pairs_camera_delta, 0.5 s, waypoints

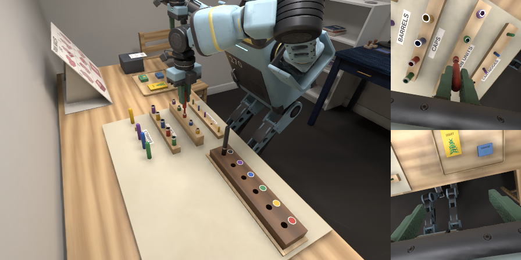R -79 -428 984, -2 78 63, -47 -57 68, 110. L -39 -109 772, -3 77 63, 76 -40 52, 13. Base. Camera 534, 2 -78 -63

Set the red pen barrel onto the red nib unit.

R: position x=+0 y=+0 z=+0 | L: position x=+0 y=+15 z=+13 rotation rx=+0.2 ry=-0.3 rz=-0.4 grip=-13 | base forward=+0 left=+0 turn_left=+0.0
